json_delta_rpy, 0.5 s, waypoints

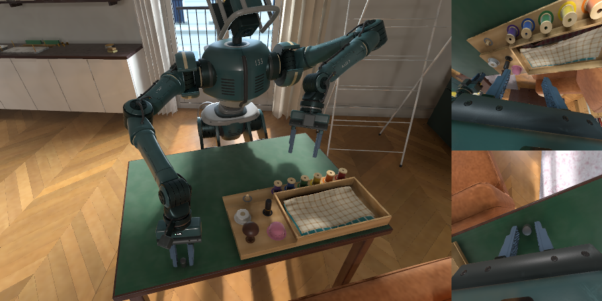R 655 -321 20, 28 -5 -96, -14 -99 1, 32. L 485 88 184, 44 -29 -85, 55 84 0, 62. Base. Camera 1037 -274 666, -78 16 -61, 23 97 -3

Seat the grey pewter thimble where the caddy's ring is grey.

{"right": {"position": {"x": 0.1, "y": 0.2, "z": 0.1}}, "left": {"position": {"x": -75.0, "y": 115.5, "z": 16.9}, "rotation": {"roll": 0.3, "pitch": -0.1, "yaw": -2.7}}, "base": {"forward": 0.0, "left": -0.1, "turn_left": 0.0}}
